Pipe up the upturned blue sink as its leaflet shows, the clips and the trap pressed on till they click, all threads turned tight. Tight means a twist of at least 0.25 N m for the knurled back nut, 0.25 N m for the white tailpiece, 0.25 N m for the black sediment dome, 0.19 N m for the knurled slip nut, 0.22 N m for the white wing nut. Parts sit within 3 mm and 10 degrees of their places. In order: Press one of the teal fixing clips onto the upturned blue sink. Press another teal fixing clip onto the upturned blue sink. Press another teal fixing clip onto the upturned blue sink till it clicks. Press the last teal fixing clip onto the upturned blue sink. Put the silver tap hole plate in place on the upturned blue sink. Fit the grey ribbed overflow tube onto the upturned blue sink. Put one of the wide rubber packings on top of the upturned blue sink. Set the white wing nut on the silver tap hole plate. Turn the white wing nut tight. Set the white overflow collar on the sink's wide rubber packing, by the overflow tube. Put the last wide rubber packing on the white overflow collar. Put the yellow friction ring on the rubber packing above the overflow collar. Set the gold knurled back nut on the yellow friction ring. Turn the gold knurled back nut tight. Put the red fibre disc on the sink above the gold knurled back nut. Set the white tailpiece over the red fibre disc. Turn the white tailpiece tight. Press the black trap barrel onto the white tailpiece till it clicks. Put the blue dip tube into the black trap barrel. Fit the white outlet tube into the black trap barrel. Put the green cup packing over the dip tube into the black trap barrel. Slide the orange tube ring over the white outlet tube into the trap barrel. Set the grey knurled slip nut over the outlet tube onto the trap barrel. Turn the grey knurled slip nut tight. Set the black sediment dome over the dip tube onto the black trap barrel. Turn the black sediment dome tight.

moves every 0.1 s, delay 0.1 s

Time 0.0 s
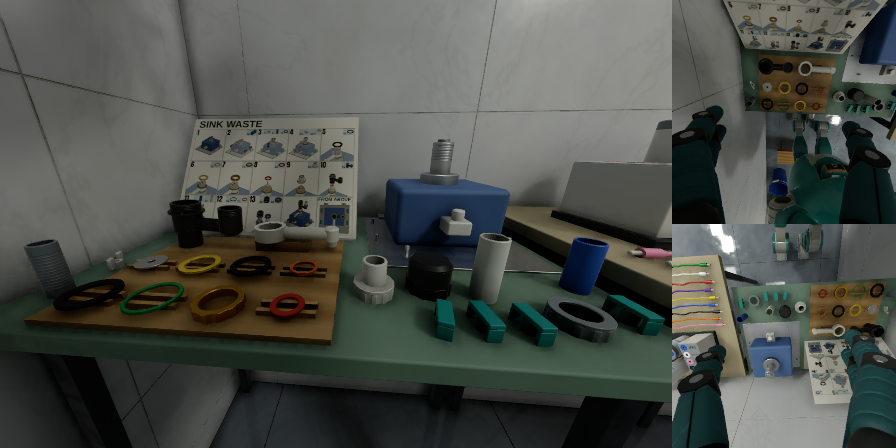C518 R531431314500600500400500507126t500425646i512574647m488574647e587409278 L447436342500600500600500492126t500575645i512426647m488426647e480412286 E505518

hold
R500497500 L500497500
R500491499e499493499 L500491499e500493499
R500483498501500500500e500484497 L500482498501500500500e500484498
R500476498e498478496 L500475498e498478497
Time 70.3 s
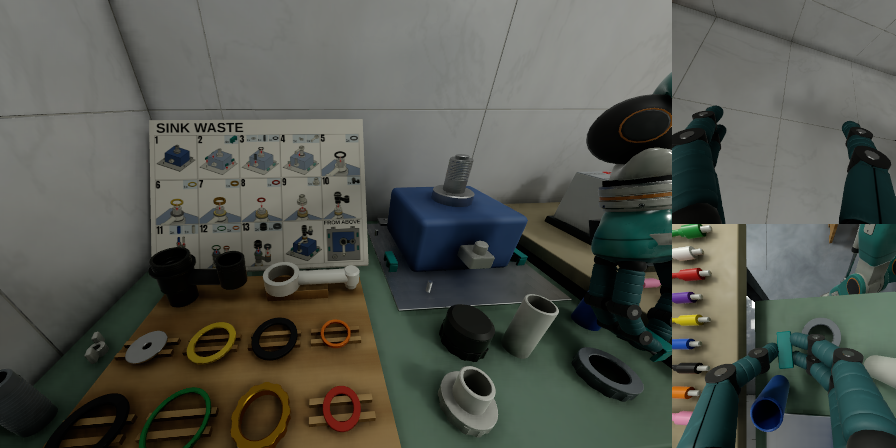C529 R590555294513590458401510491010t500487645i512514646m488513646e625448288 L466344280424509564521597511126t500575645i512426647m488426647e497412241 E473529

R462466508500504500500
R457472509500504500500
R455479510499504500500
R457488509499503500500
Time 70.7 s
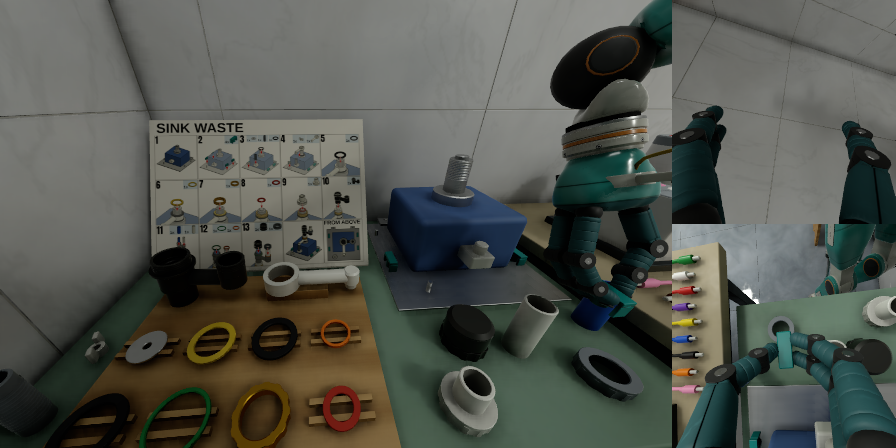C529 R572543298511590457401510496010t500487645i512514646m488513646e622450293 L466344280424509564521597511126t500575645i512426647m488426647e497412241 E473529

R462494508500503500500e484513523
R472498506e485508518
R483499505500502501500e491505510
R492500502
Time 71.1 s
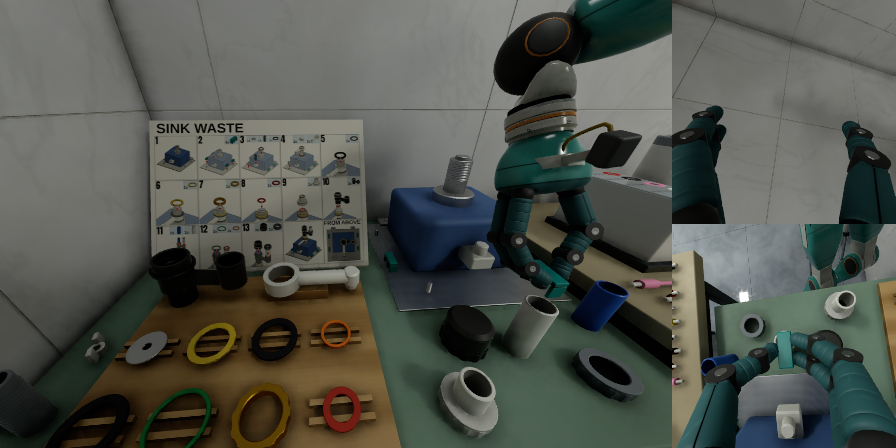C529 R560541300509590457401510500010t500487645i512514646m488513646e616455300 L465345280424509564521597510126t500575645i512426647m488426647e497413241 E473529

hold
R500500500
hold
hold
hold
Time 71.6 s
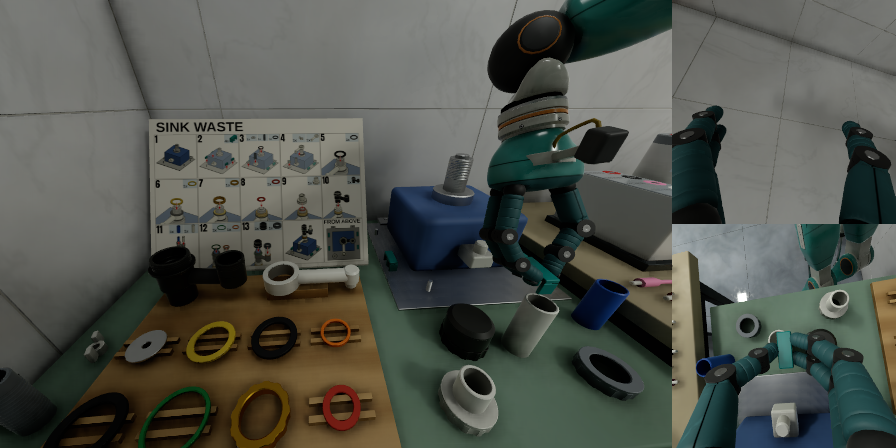C529 R558540301509590457400510500010t500487645i512514646m488513646e615454301 L464344279424509564521597511126t500575645i512426647m488426647e496412241 E473529

B501502505
B504508518
B506515532
B507517537
B506513528
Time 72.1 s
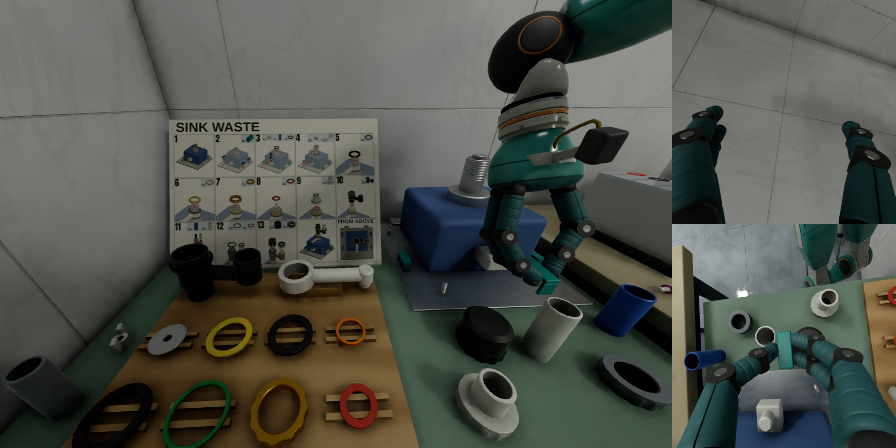C529 R550542303510590457400509497010t500487645i512514646m488513646e605456306 L458345279422509562520597511126t500575645i512426647m488426647e488413241 E473529

B503506512
R504501500500500500500
hold
hold
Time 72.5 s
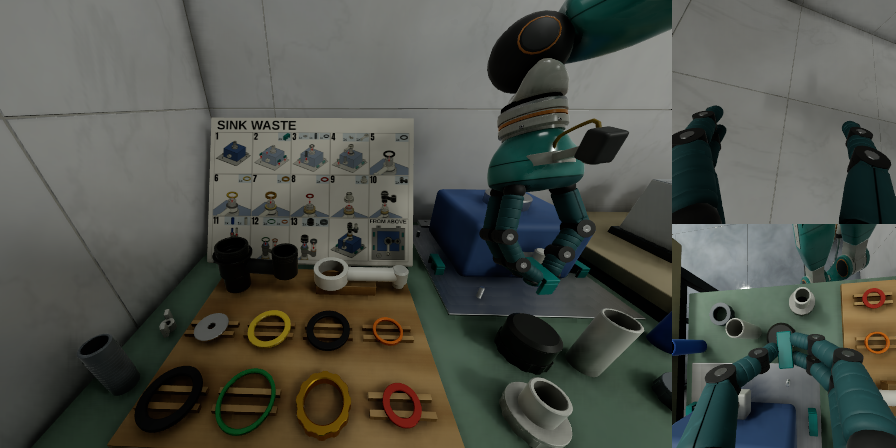C529 R555541299509590456400510500010t500487645i512514646m488513646e612454299 L462344279424509564521597510126t500575645i512426647m488426647e493412240 E473529

hold
hold
hold
hold
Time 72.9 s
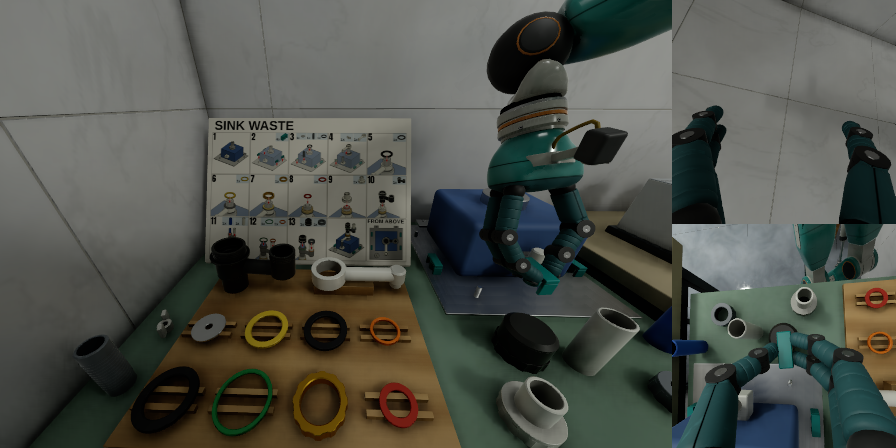C527 R558541305509590456401510499010t500487645i512514646m488513646e615454305 L465344283423509564521597511126t500575645i512426647m488426647e496412245 E473529

hold
hold
R495505501
R489511502500501500500
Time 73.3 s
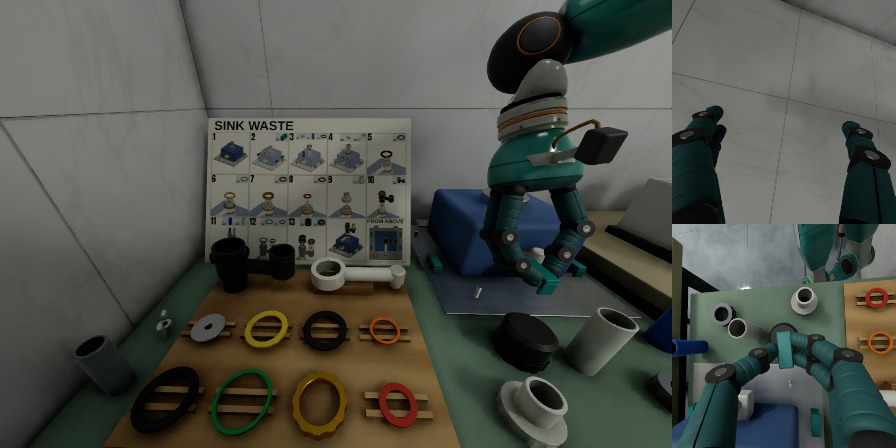C527 R558541305509590457400510499010t500487645i512514646m488513646e615455306 L465344283423509564521597511126t500575645i512426647m488426647e496412244 E473529

R479520504500502500500
R471527506500502500500
R468531507500503500500
R468530507500503500500
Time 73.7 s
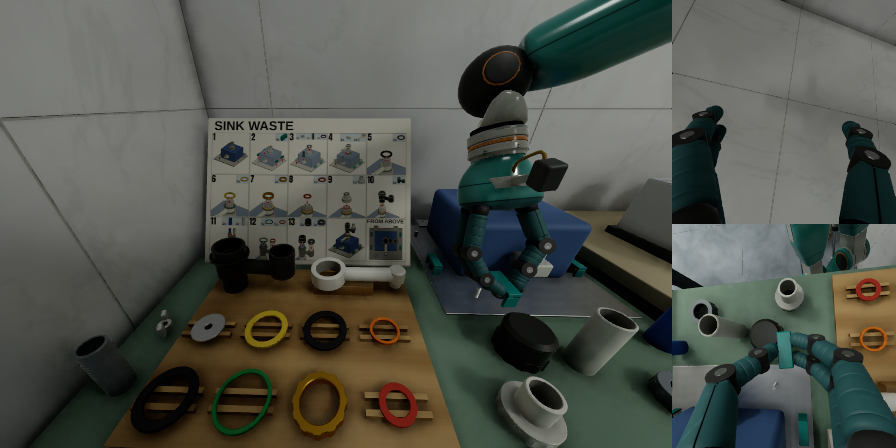C527 R548551307508589456401510502010t500487645i512514646m488513646e606466314 L465344283423509564521597511126t500575645i512426647m488426647e496412245 E473529

R476523505
R485515503501501500500
R493507502
hold
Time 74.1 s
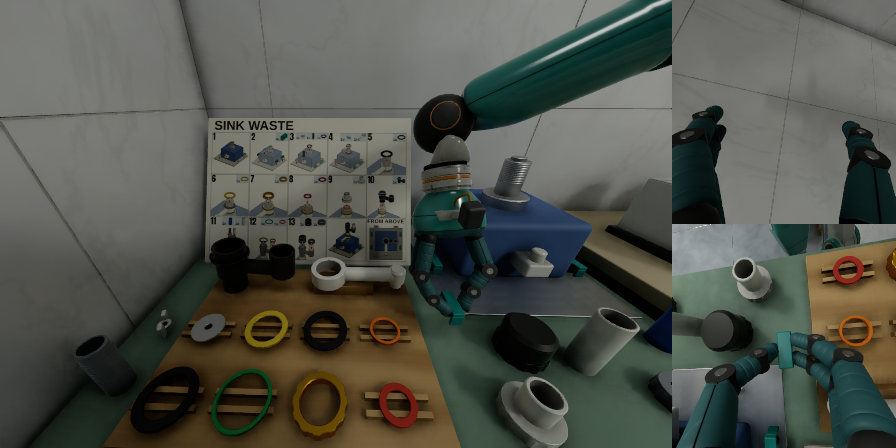C527 R539559308507589456401510505010t500487645i512514646m488513646e599472318 L465344283423509564521597511126t500575645i512426647m488426647e496412244 E473529

hold
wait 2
R500501500
R500503499
R499505499499499500500
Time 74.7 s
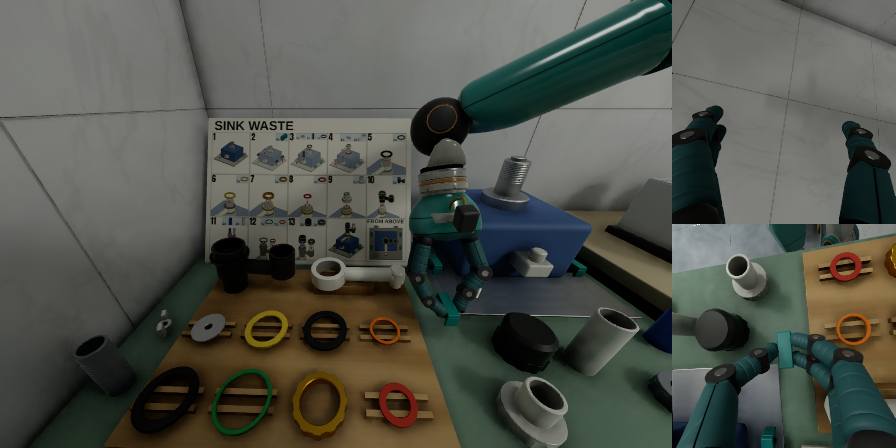C527 R539560308507590456401510505010t500487645i512514646m488513646e599473318 L465344283423509564521597511126t500575645i512426647m488426647e496412244 E473529

R499506500
R500506500500499500500
R500506500
R499506500500499500500
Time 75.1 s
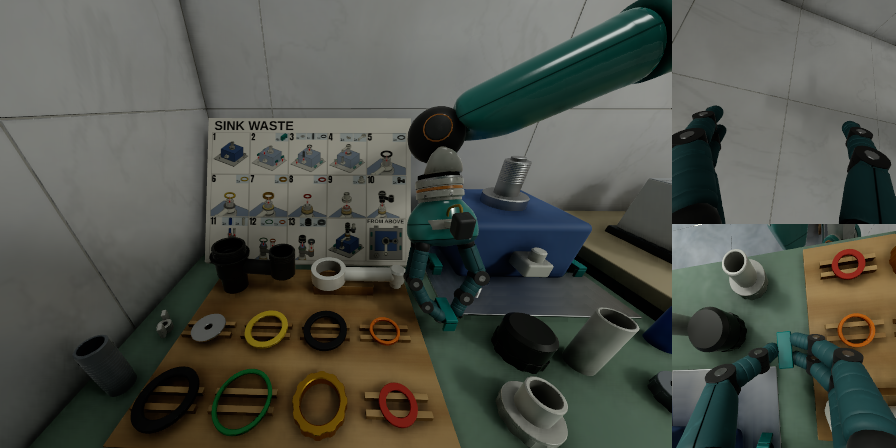C527 R538562308508589456401510504010t500487645i512514646m488513646e598475318 L465344283423509564521597511126t500575645i512426647m488426647e496412244 E473529

R499506500
R500506500500499500500
R500505500
R500505500
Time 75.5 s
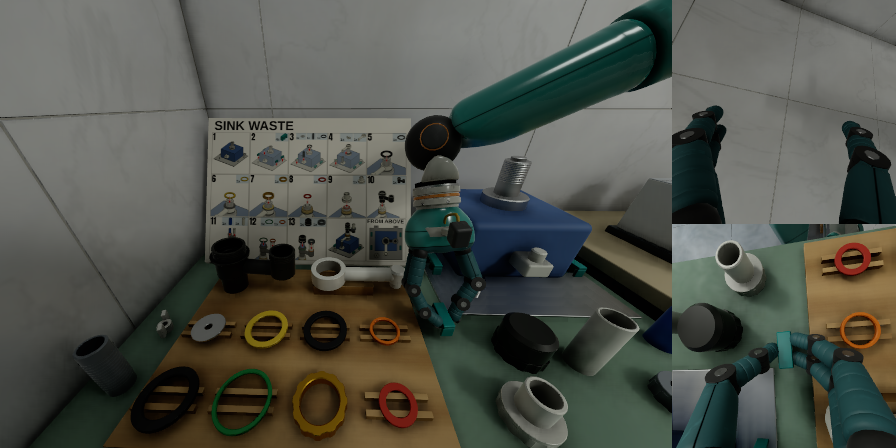C527 R538565308508589456401510502010t500487645i512514646m488513646e597476319 L465344283423509564521597511126t500575645i512426647m488426647e496412244 E473529

R500506500
R500506500
R500505500
R500503500
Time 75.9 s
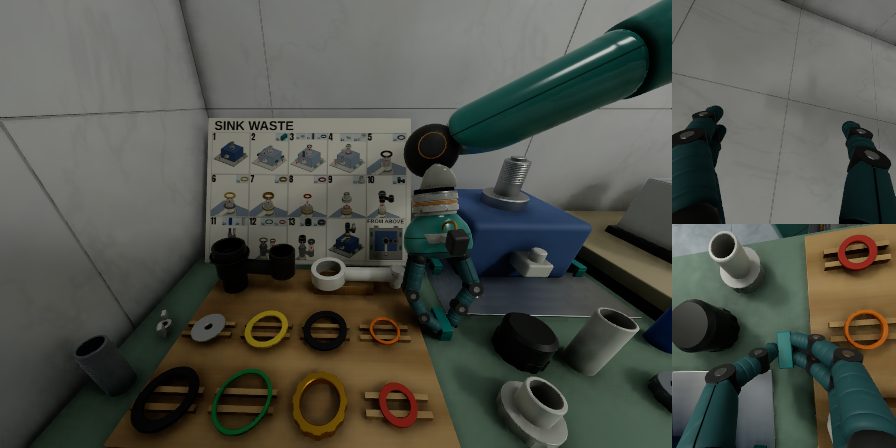C527 R538567308508589456401510502010t500487645i512514646m488513646e597478319 L465344283423509564521597511126t500575645i512426647m488426647e496412245 E473529

R500500500
hold
hold
hold
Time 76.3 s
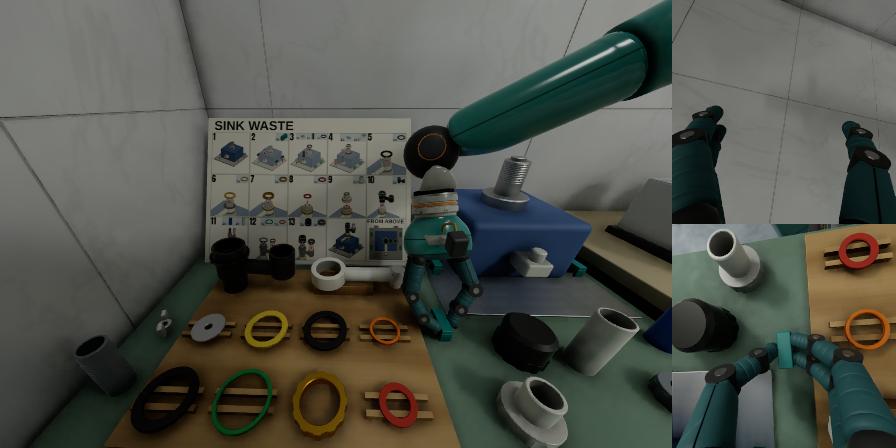C527 R538567308508589456401510502010t500487645i512514646m488513646e597478319 L465344283423509564521597511126t500575645i512426647m488426647e496412245 E473529

hold
R500500500
Rt500508497i500492497m500495498
Rt500503499i500497499m500498499
Rt500499500i500501500m500501500
Rt500498500i500502500m500502500
Rt500497500i500503500m500503500
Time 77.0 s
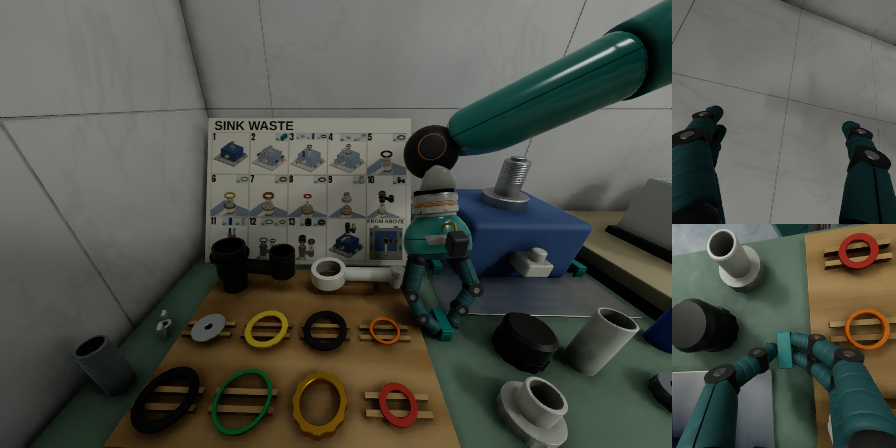C527 R538567308508589456401510502013t500485646i512516646m488515646e597478319 L465344283423509564521597511126t500575645i512426647m488426647e496412245 E473529

Rt500496500i500504500m500504500
Rt500494500i500505500m500506500
Rt500495500m500507501
Rm500507501
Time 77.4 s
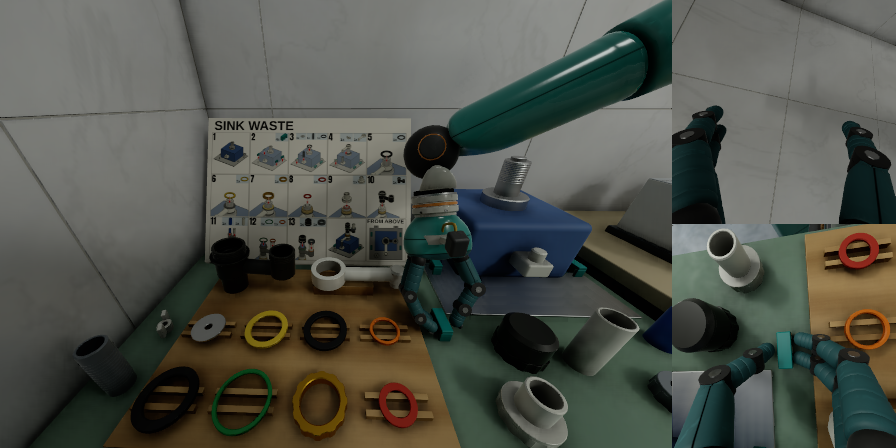C527 R538567308508589456401510502024t500479646i512520646m488519646e597478319 L465344283423509564521597511126t500575645i512426647m488426647e496412244 E473529

Rm500506501
R500500500m500506501
R500497500500499501500
R500493500500498501500t500496500i500504500m500508501
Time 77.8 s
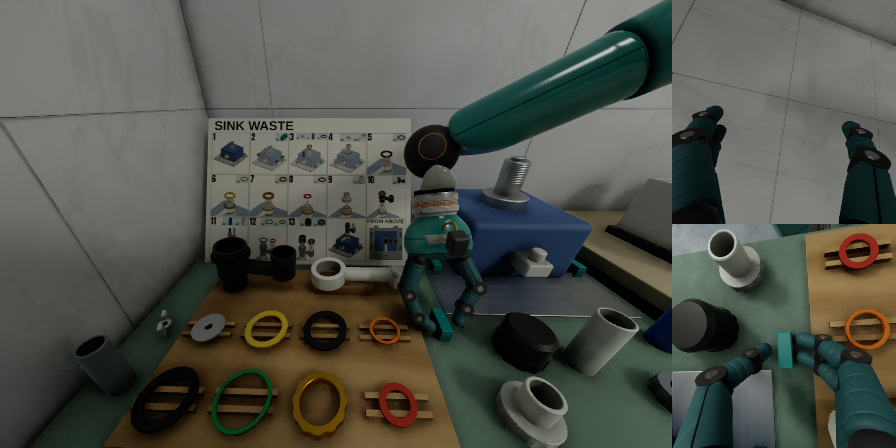C527 R538567308508589456400510502028t500478646i512521646m488524646e597477318 L465344283423509564521597511126t500575645i512426647m488426647e496412245 E473529

R499489500501493504500t500488500i500512500m500514500
R500488499503488507500t500487500i500513500m500510500
R500489499505482510500
R500491499507477512500m500501500
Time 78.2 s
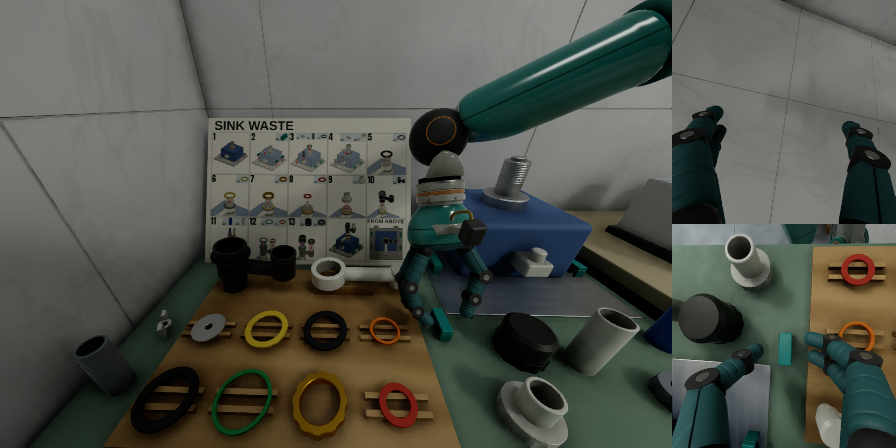C527 R538562308506592461401500484052t500466646i512533646m488535647e600474317 L465344283423509564521597511126t500575645i512426647m488426647e496412244 E473529

R500493499508475512500
R500494499508473512500
R499495499508472511500
R499495499508472510500
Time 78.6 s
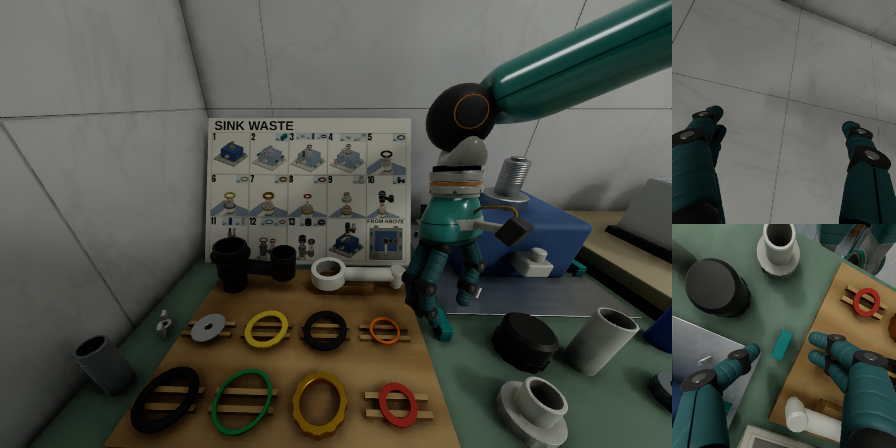C527 R538559308502597475417488446054t500464646i512535646m488535647e604470315 L465344283423509564521597511126t500575645i512426647m488426647e496412244 E473529

R499495499509472509500
R500495499509472508500
R500495498510471507500
R500495499510471506500e506492496
